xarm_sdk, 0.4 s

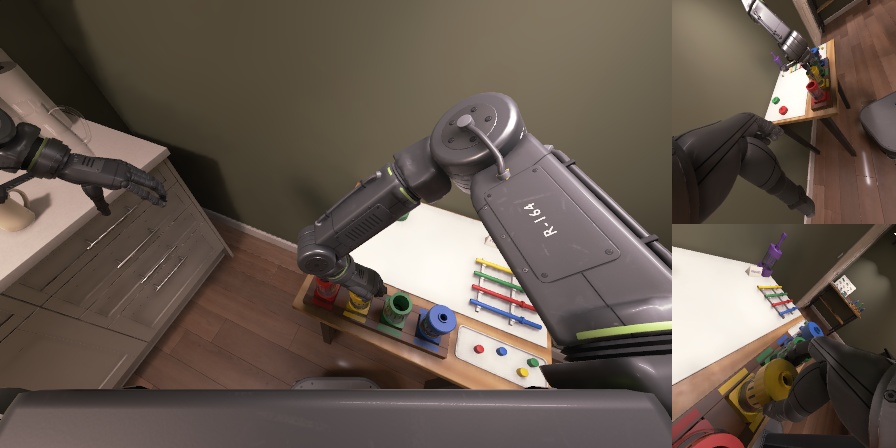R 347 -58 974, -1 1 -100, -17 -99 -1, 52, tips 12 9 105, 20 73 105, 6 74 105, -9 36 47, -18 35 43. L 437 392 1167, 0 1 -100, -26 97 1, 81, tips 13 10 103, 18 -89 104, 3 -90 105, -11 -90 102, -24 -88 86. Base. Head 0 55. Camera 125 4 1556, 57 0 -82, 0 -100 0
right.set_servo_cartesian([346.5, -57.6, 974.0, -179.5, 0.4, -9.9])
right.set_gripper_position(545)
right.move_thumb(11.9, 9.2, 104.6)
right.move_index(19.9, 73.2, 105.1)
right.move_middle(5.8, 73.6, 105.4)
right.move_ring(-8.7, 35.8, 46.7)
right.move_little(-18.2, 34.7, 42.9)
left.set_servo_cartesian([436.9, 391.9, 1167.4, 179.6, 0.2, -164.8])
left.set_gripper_position(850)
left.move_thumb(12.7, 10.4, 103.3)
left.move_index(17.7, -89.1, 104.2)
left.move_middle(3.4, -89.6, 105.2)
left.move_ring(-10.5, -90.1, 102.1)
left.move_little(-23.7, -87.9, 85.7)
base.move(0.0, 0.0, 0.0)
head.move(0.0, 55.0)

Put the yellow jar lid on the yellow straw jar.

right.set_servo_cartesian([347.7, -59.3, 971.1, -179.3, 0.6, -67.6])
right.set_gripper_position(392)
right.move_thumb(15.6, 47.2, 93.4)
right.move_index(17.8, 53.2, 102.5)
right.move_middle(5.2, 53.1, 101.1)
right.move_ring(-8.9, 35.3, 47.2)
right.move_little(-17.8, 34.7, 42.9)
left.set_servo_cartesian([437.1, 391.7, 1167.5, 179.5, 0.2, -164.8])
